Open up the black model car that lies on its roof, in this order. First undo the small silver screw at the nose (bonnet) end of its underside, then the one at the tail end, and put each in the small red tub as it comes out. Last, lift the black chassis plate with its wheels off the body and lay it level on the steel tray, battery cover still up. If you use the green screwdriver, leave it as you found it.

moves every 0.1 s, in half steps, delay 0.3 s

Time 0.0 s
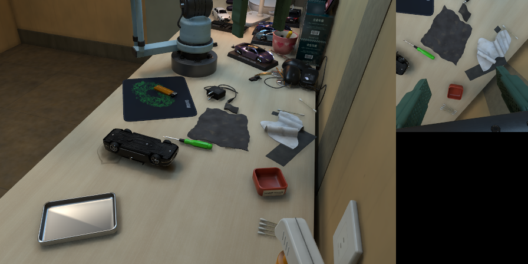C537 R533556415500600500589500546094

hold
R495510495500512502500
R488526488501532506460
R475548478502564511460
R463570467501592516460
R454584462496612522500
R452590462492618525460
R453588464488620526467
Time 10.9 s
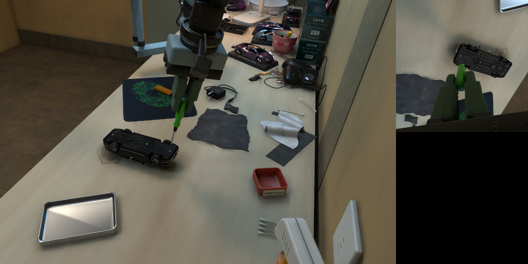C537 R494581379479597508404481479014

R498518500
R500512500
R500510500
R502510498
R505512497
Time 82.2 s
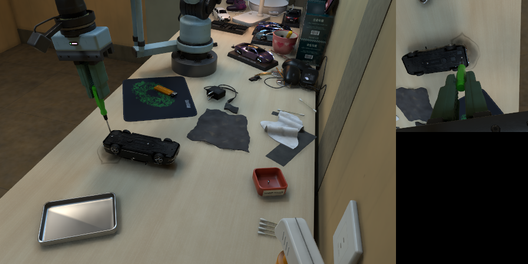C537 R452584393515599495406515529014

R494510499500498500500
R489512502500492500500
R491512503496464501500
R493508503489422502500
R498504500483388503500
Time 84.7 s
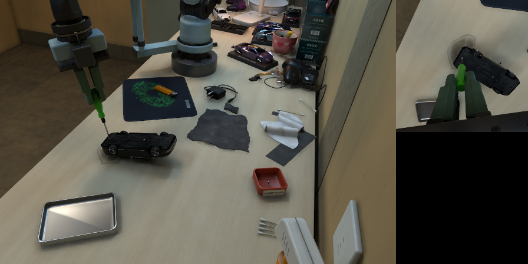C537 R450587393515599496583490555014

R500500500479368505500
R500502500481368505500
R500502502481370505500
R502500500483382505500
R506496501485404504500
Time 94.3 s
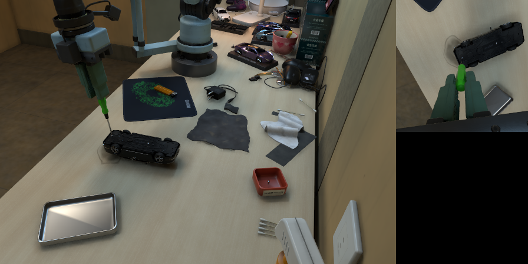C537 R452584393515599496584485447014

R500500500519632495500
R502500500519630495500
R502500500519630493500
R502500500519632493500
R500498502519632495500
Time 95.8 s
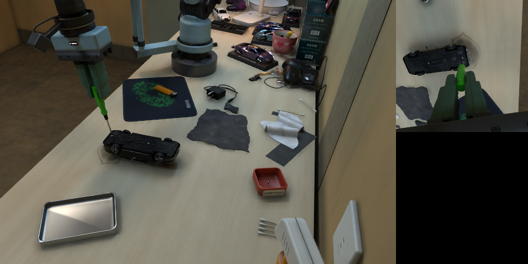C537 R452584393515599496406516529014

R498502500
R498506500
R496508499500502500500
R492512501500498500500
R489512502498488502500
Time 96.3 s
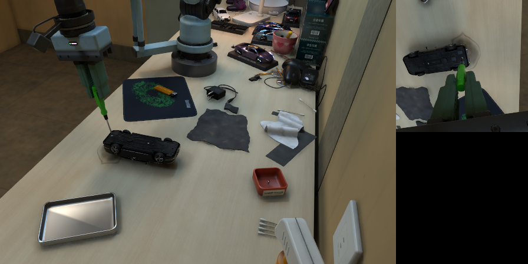C537 R452584393515599496406516529014

R489512502494458501500
R494506501487418504500
R498504502483386505500
R500500500481372505500
R500500500481368505500
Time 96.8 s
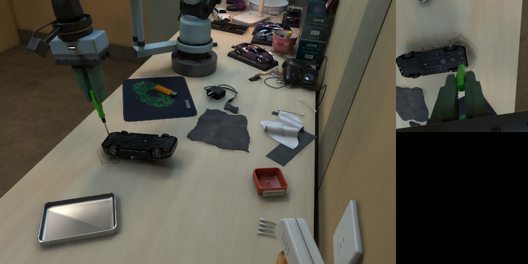C537 R450586393515599496403516520014

R500500500481368505500
R500502500479368505500
R498502500481368505500
R498502498481370505500
R500502498481368505500
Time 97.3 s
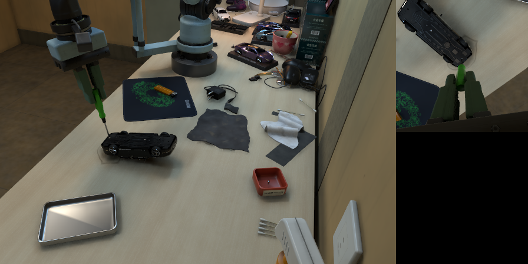C537 R450586393515599496431508428014

R500500498479368505500
R500500500479368505500
R500500500481368505500
R500502500481368507500
R502500498481368507500
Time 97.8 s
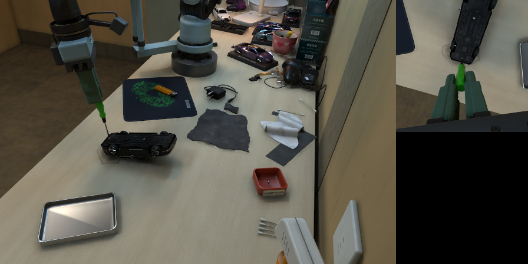C537 R450586393515599496531491405014

R502500500481368505500
R502500500481368505500
R500502500481368505500
R500500500479368505500
R500500500479368505500
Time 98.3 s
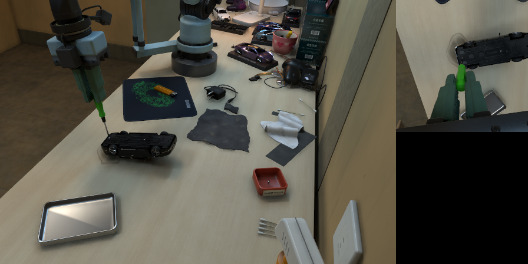C537 R450586393515599496598484485014

R500500500479370505500
R500502500481368507500
R500500500481368507500
R502500502481370507500
R500500502481370505500
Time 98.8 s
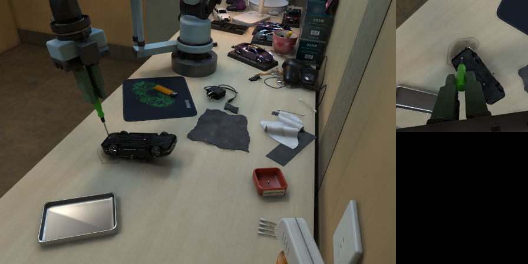C537 R450586393516599496559494580014

R500502502481370505500
R500500500483384505500
R504496499485408504500
R509490497489440502500
R511486498496472501500
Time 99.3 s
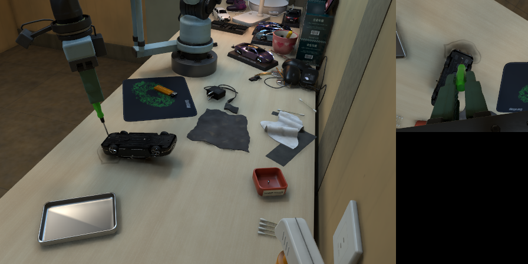C537 R450586393515599496457510590014

R509486497502516500500
R504490499511562498500
R500496500515600496500
R500498500519620495500
R500500498519628495500
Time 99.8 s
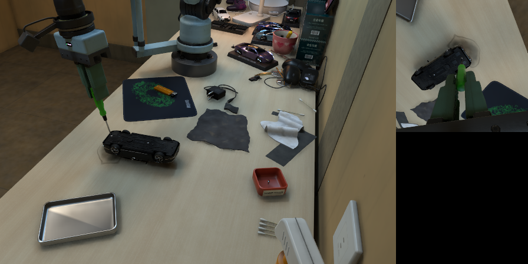C537 R452584393515599496424514564014

R500500498519630495500
R500500498519632495500
R500500500521632495500
R500500500521630495500
R498500500519630495500
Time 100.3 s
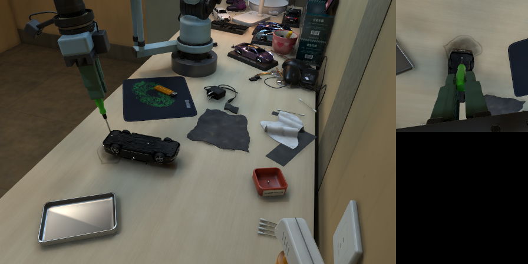C537 R452583393515599496507503600014

R498500500519632495500
R498500500519630495500
R500500500519632493500
R500500500519632495500
R500500502519630495500
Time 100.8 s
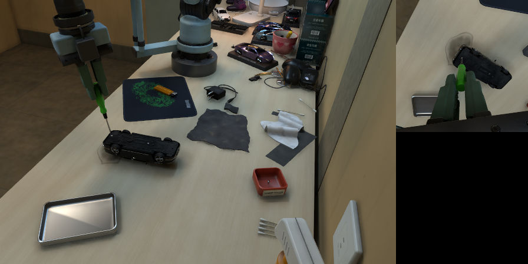C537 R452583392515599496591488540014

R500500502521630495500
R500500502519632495500
R498500500519632495500
R500500500519630495500
R500500502519632493500
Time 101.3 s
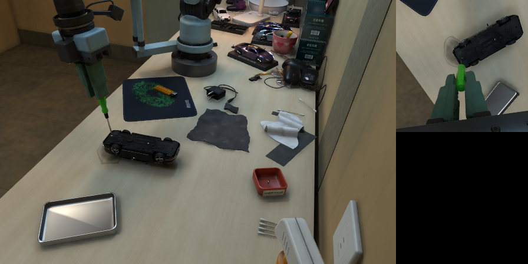C537 R452583393515599496577486438014

R500500502519632495500
R500500500519632495500
R502500500519630495500
R502500500519630495500
R502500500519632495500
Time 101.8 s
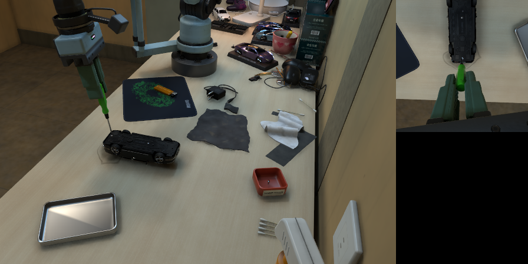C537 R451583393515599496481499402014

R500500500521632495500
R500500500519624495500
R500500500517612495500
R500498500513584496500
R500498500506546499500
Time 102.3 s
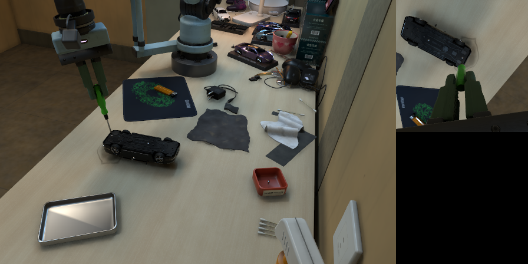C537 R452583393515599496405513471014

hold
hold
hold
R500502500
R500504498
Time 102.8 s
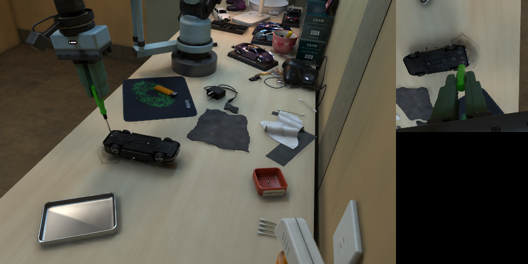C537 R452583393515599496406515529014

R498508500
R496510499
R491512503500498498500
R489514502498486500500
R491510503494448501500
R494506499485408504500
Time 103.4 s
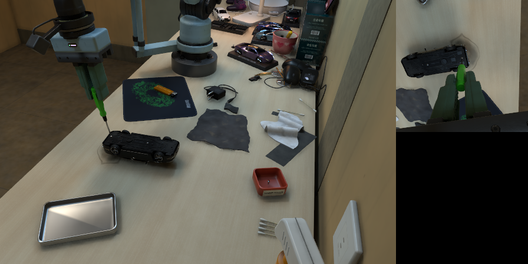C537 R451585393515599496406515529014

R498502500481380503500
R498502500481372505500
R500500500481370505500
R500502500481370505500
R500500500479368505500
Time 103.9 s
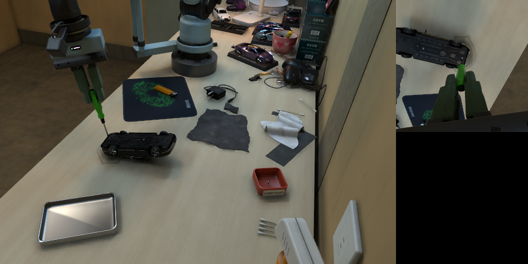C537 R450586393516599496406514468014

R500502498479368505500
R500500498479370505500
R500502498481368505500
R500502498481370505500
R500502498481368505500
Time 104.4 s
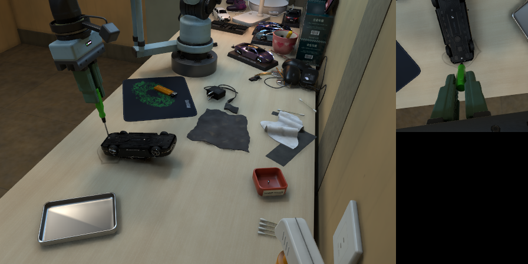C537 R449586393515599496483498401014

R502500500481370505500
R502500500481368505500
R502500500481370505500
R500502498481370505500
R500502500481368505500
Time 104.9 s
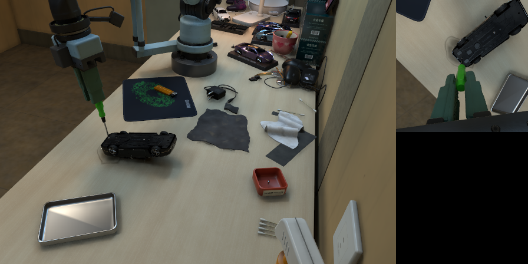C537 R450586393515599496579486440014

R500502500479366505500
R502500500479370505500
R502500500481370505500
R502500500481368505500
R500502500481368505500
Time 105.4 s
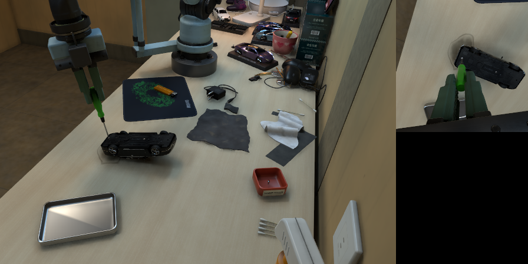C537 R450586393515599496589488543014

R500502500479368505500
R500502502481370505500
R500500502481370505500
R500500500481372505500
R502498500483388503500
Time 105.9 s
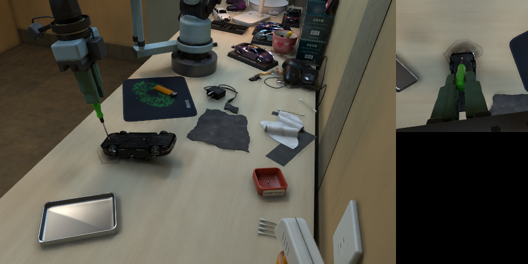C537 R450586393515599496504503600014

R504496499487412504500
R509490497491448503500
R511486498496482501500
R508488499504530499500
R504492499511572498500
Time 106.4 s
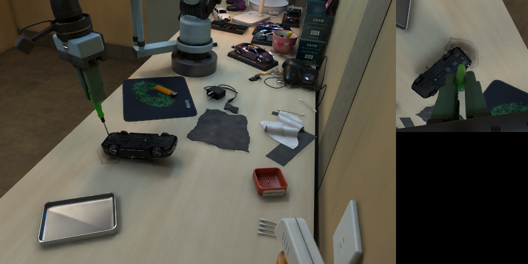C537 R450585393515599497425514564014

R500496498517604497500
R500498498519622495500
R500500500519628495500
R500500500519630495500
R500500500519630495500
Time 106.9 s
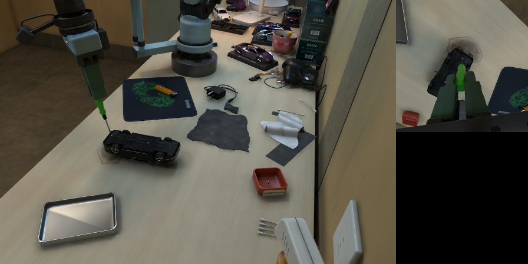C537 R452583392515599496460510591014

R500500500521632495500
R498500500521632495500
R498500498521632495500
R498500500519632495500
R500500500519632495500
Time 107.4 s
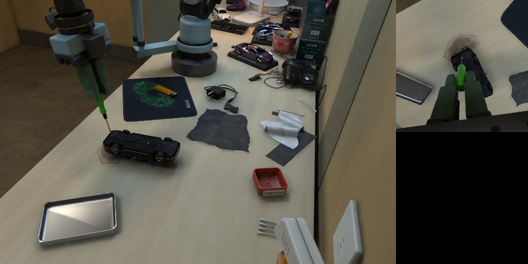C537 R452583392515599496560494579014

R500500500519632495500
R500500500519632495500
R500500500519632495500
R498500502519632495500
R498500502521632493500
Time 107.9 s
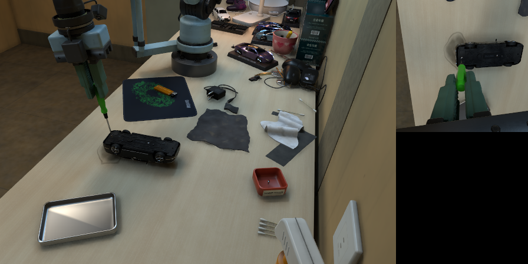C537 R452583392515599496597484483014

R500500502521630493500
R500500500519618495500
R500500500514602498500
R500500500508566499500
hold
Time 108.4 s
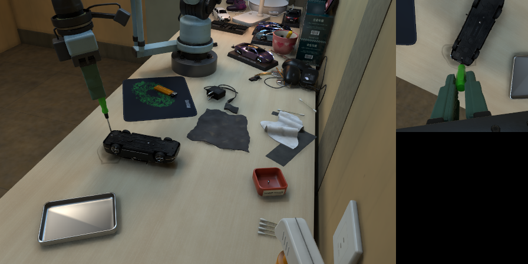C537 R451583393516599497530492405014

hold
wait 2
R500502500
R498506500
R496510501
R491512503500496500500
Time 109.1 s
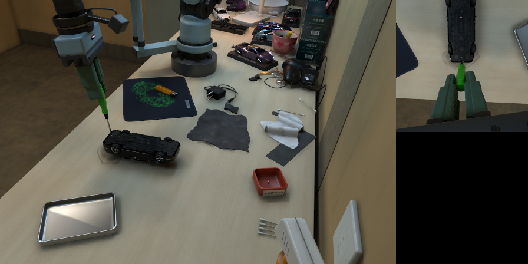C537 R451583393515599496493497400014

R489514502498484500500
R492510501494446501500
R496504499487406504500
R500502500481378503500
R500502500479370505500
